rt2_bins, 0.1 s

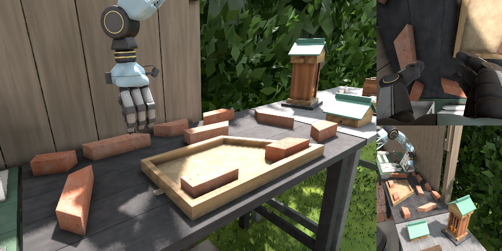R 737 -309 144, -2 1 -100, -66 76 2, 73, tips 0 -49 176, 30 47 178, 0 47 178, -30 47 178. Base. Camera 471 365 363, 13 -94 -33, -99 -13 -4

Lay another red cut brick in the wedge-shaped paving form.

0 146 115 124 128 128 128 131 128 128 128 128 128 128 128 128 128 128 128 128 128 128 128
